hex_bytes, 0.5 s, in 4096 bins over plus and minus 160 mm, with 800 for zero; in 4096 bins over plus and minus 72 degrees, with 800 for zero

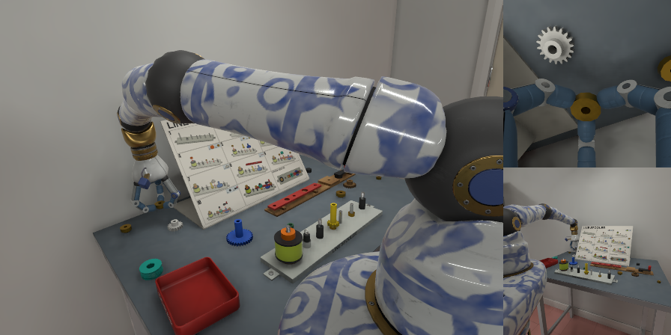R -273 342 669, 4 100 5, -95 2 32, 23, tips 0 -21 132, 17 10 132, -17 9 132. Base. Camera 1185, -3 35 94, 100 8 0

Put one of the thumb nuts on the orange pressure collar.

AB14174B67F47F671FF0B80080D7F67F17F97FD8137F07F4800800800
